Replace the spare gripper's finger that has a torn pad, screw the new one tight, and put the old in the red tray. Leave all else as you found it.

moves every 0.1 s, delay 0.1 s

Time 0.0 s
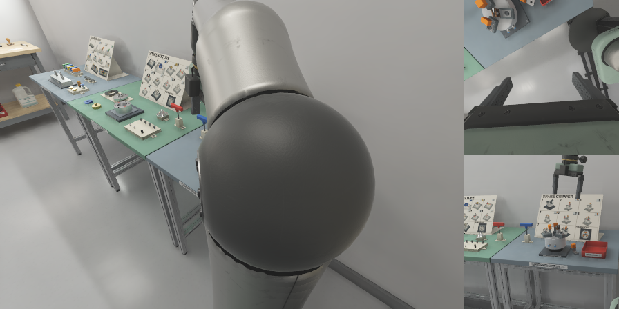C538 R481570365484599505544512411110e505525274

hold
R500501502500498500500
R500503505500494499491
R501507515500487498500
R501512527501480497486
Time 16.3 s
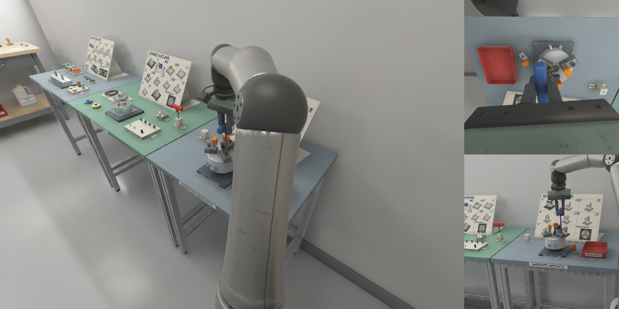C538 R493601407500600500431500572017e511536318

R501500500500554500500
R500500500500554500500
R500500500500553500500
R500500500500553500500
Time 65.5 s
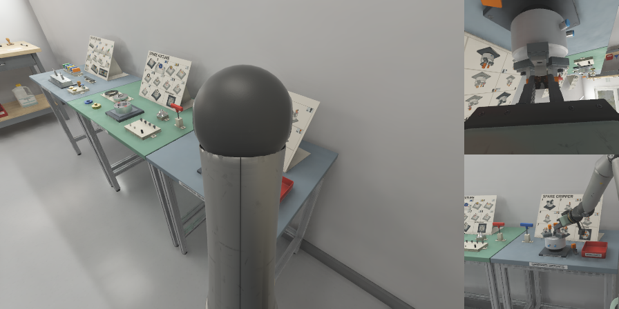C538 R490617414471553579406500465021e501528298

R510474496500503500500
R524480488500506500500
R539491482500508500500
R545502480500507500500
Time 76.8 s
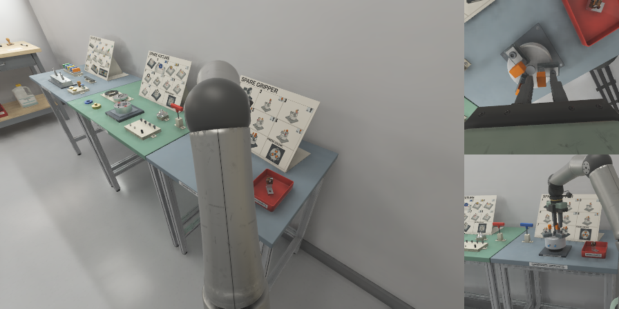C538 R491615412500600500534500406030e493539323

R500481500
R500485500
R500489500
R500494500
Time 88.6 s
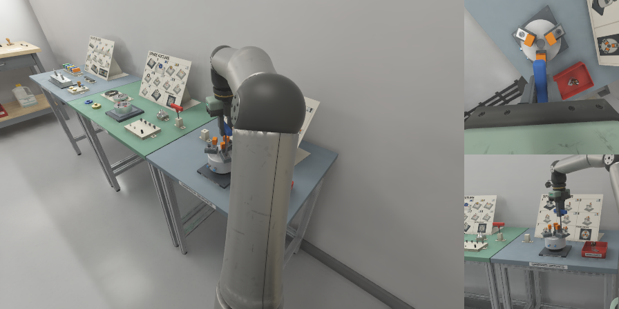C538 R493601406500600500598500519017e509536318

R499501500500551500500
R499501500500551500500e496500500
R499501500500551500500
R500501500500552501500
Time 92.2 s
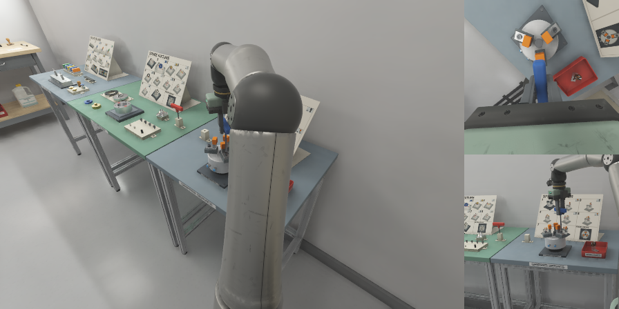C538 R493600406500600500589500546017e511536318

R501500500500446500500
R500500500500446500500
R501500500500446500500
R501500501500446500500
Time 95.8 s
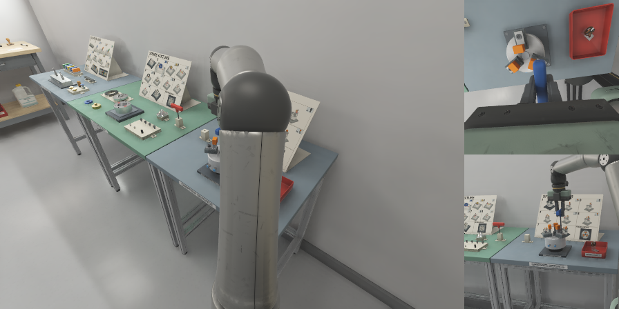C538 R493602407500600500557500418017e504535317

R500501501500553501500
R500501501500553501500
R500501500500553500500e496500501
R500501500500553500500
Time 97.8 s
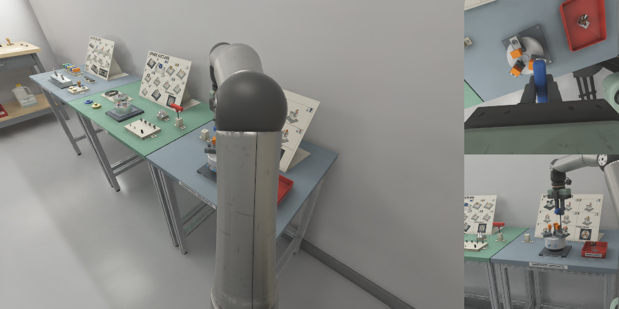C538 R493600406500600500571500430017e505536317

R501499499500447501500
R501500499500446500500
R499500500500446500500
R501500500500447500500
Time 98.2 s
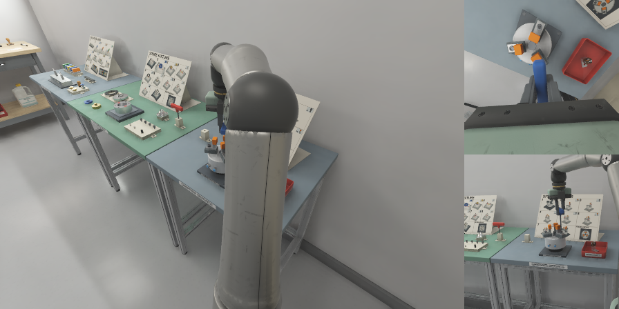C538 R493600406500600500600500506017e508536317

R501500500500447500500
R500500500500446500500e511502502
R501500501500446500500
R502500501500446500500
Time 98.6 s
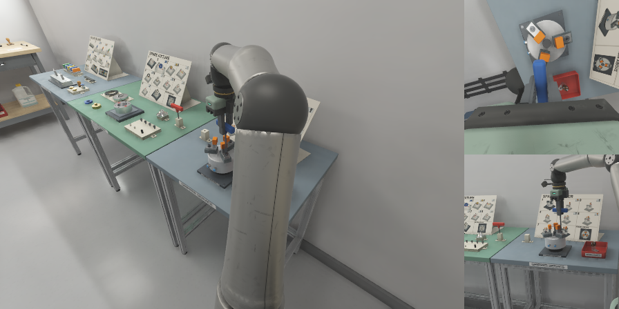C538 R494600406500600499563500578017e512537318

R499500500501446500500
R500500500501446500500
R501500501500447500500
R500500501500447500500e513505505
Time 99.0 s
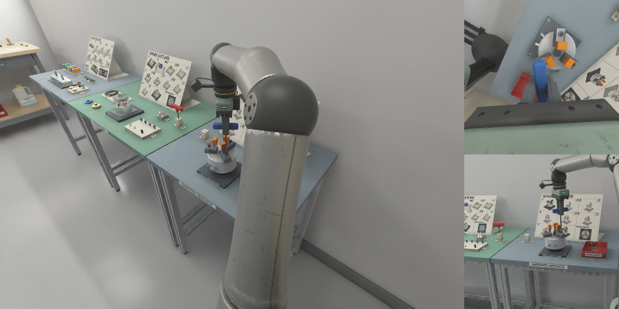C538 R494600407500600500485500599017e516538319

R499500500500446500500
R500500500500446500500
R499500501500449500500
R500500501500466500500
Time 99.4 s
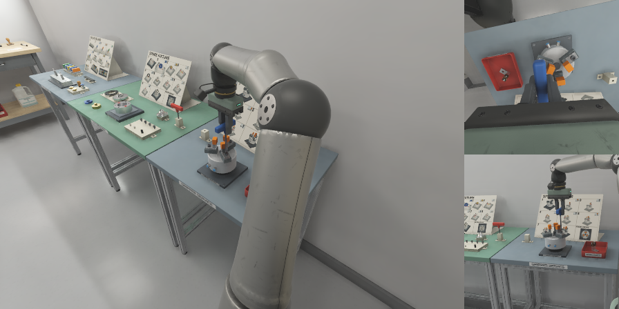C538 R493600407500600500417500556017e521540321

R500501500500485500500
R500504500
R500507500500499500500
R500506500
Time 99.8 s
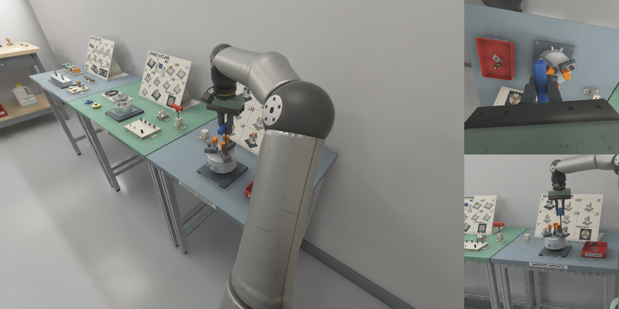C538 R493601407500600500410500544017e522540321

hold
hold
R500501500500523500500
R500501500500546500500
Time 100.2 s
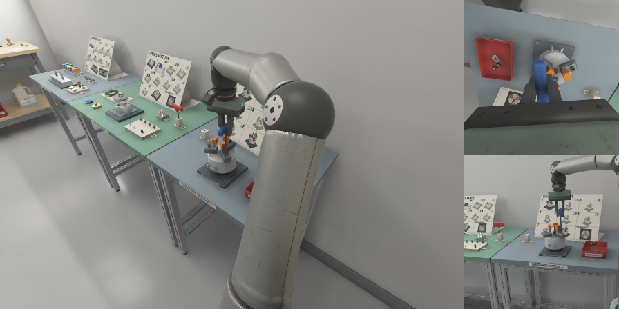C538 R493602407500600500418500557017e521540321

R500501499500553500500e491496497
R500501499500553500500
R500501499500553500500
R500501500499553500500
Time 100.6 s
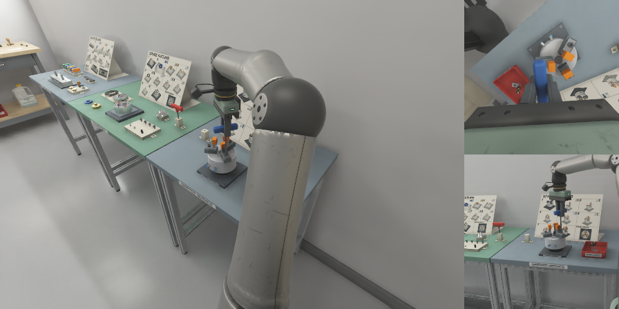C538 R494602407500600501486499599017e517538319

R500501500499553500500
R500501499500553500500
R499501499500552499500
R499501500499553500500e494499500
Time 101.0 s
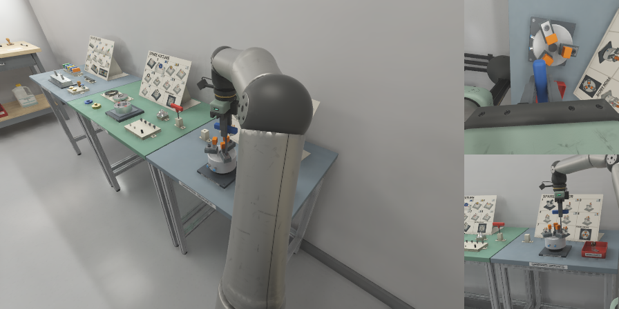C538 R493602406500600501563499578017e512536318

R500501500499553500500
R500501499500553500500
R499501499500553500500
R499501500499553500500
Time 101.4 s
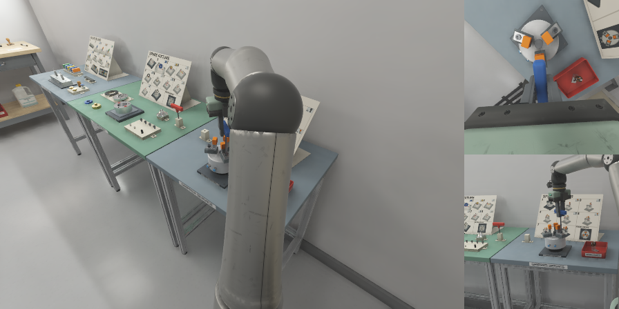C538 R493602406500600501600500506017e508536317

R499501500499553500500
R499501500500553500500
R500501500500553500500e496500500
R500501500499553501500
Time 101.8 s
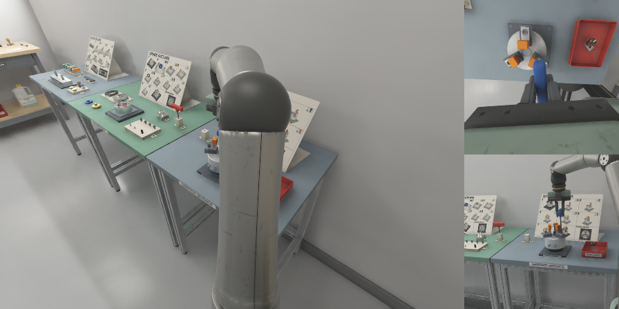C538 R493602406500600501579500439017e505535317

R500501500500553501500
R499501500500553500500
R499501501499553500500
R500501501499553500500
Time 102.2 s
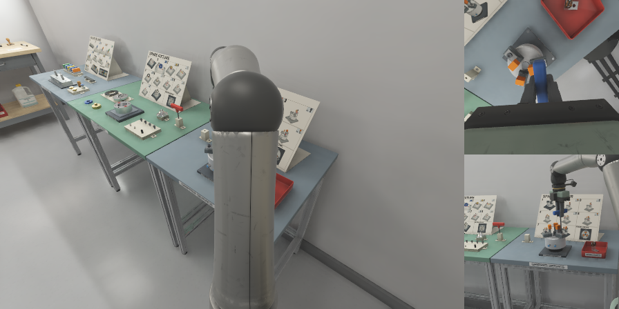C538 R493602407500600500498500400017e502535317

R500501500500553500500
R500501500500553500500e497500499
R500501500500553500500
R500500500500548500500
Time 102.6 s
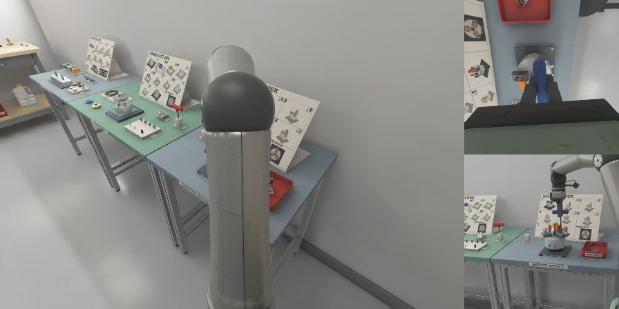C538 R493602407500600500433500426017e500535317

R500496500500526500500
R500493500500501500500
R500493500500485500500
R500497500500474500500
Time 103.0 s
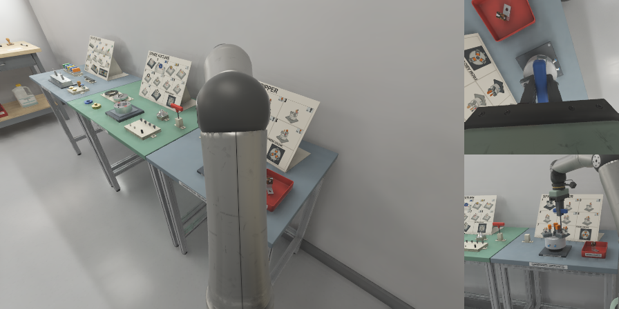C538 R493600407500600500418500443017e499535317

R500500500500461500500
R500500500500451500500
R500500500500447500500
R499500500500446500500e509500501
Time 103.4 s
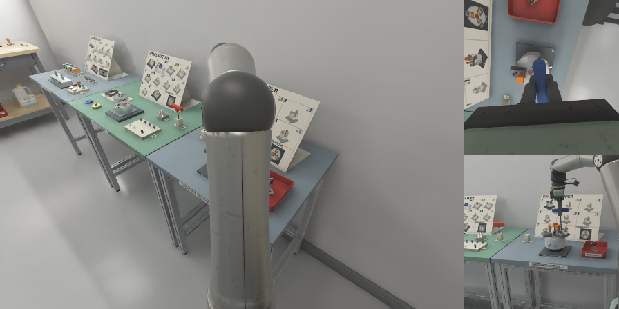C538 R493600407500600500475500403017e501535317

R499500499500447501500
R500500499499447500500
R500500499500446500500
R500500500500446500500
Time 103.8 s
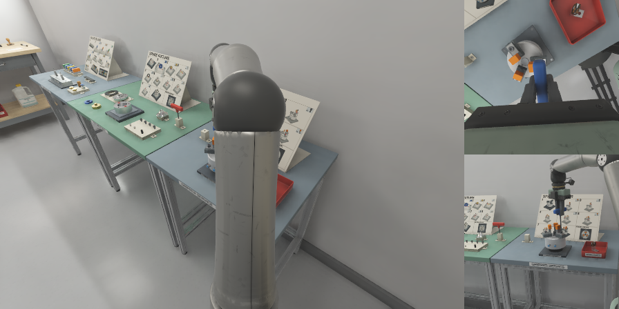C538 R493600406500600500555500416017e504535317

R501499499500446500500
R500500500500446500500
R501500500500447500500e510502502
R500500500500446500500
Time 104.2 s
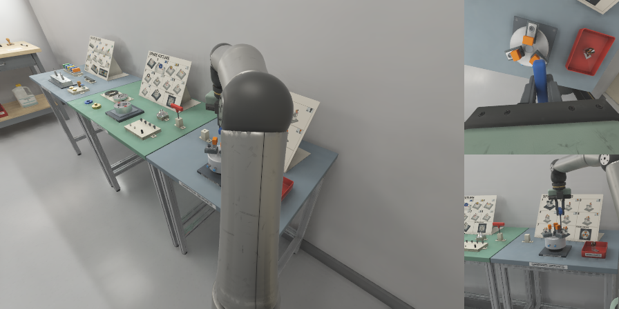C538 R493600406500600500597500474017e506535317

R501500500500446500500
R500500499500447500500
R500500500500447500500
R501500500500446500500
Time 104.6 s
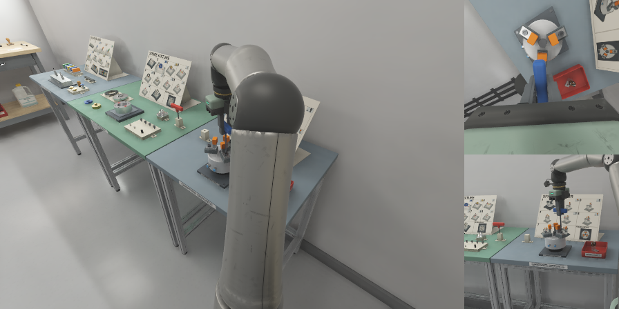C538 R493600406500600500578500563017e510536318

R501500500500446500500e511503503
R501500500500446500500
R500500501500446500500
R499500501500446500500
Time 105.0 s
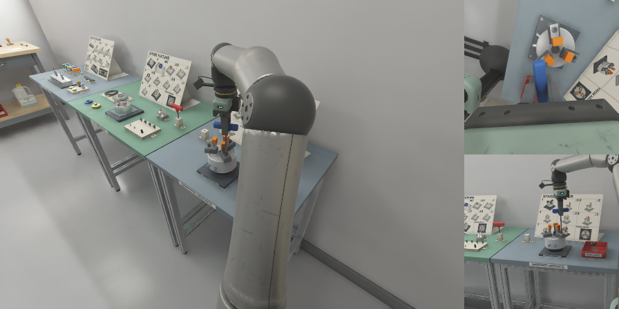C538 R494600406500600500505500600017e515537319

R500500501500447500500
R500499501500447500500e513503503
R500500500500446500500
R500500500500449501500
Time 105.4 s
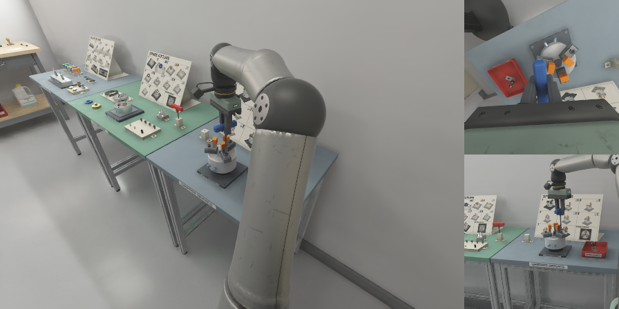C538 R494600407500600500430501571017e520539320

R499500500500467501500
R500501501500485500500
R500505500
R500507500500499500500
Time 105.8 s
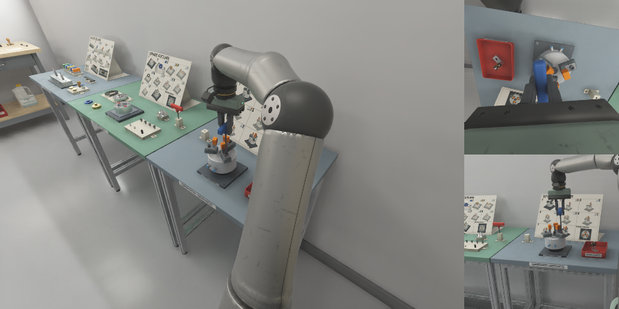C538 R493601407500600500411500545017e522540321

R500505500
hold
hold
R500501500500523500500
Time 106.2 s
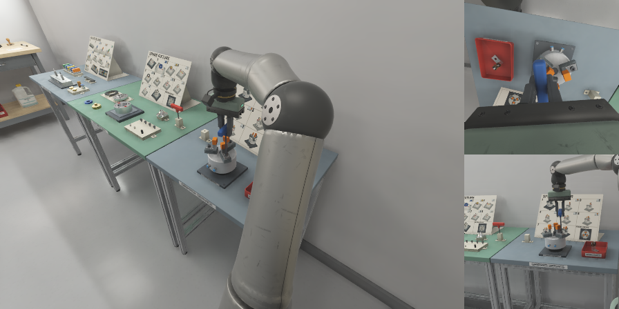C538 R493602407500600500410500544017e522540321

R500501499500546500500
R500502499500553500500
R500501499500553500500e492498497
R500501500499553500500
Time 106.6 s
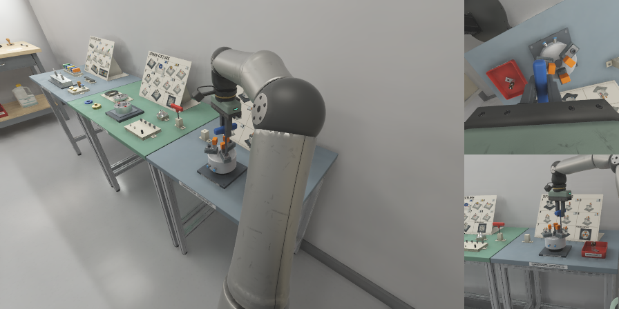C538 R494602407500600500457499590017e518538320

R500501499499553500500
R499501499500553500500
R499501499500553500500
R499501500499553500500
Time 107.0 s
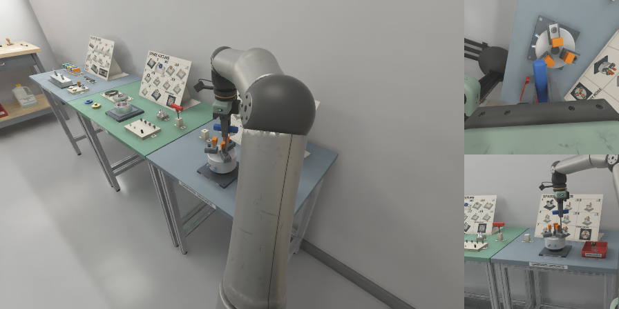C538 R493602406500600501546499589017e513536318

R499501500499552500500
R499501499499552500500
R500501500500553500500e495499500
R499501500499553500500
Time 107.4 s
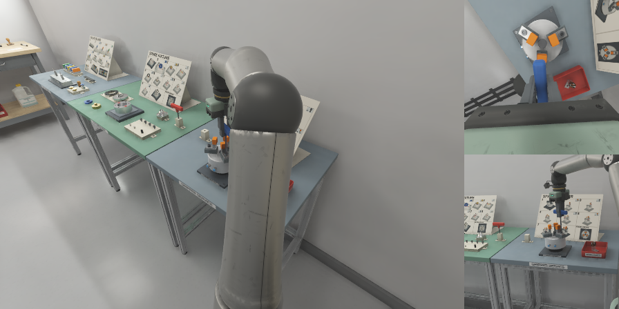C538 R493602406500600501596499527017e509536317

R500501500499553501500
R499501500500553500500
R499501500500553500500
R499501500500553500500
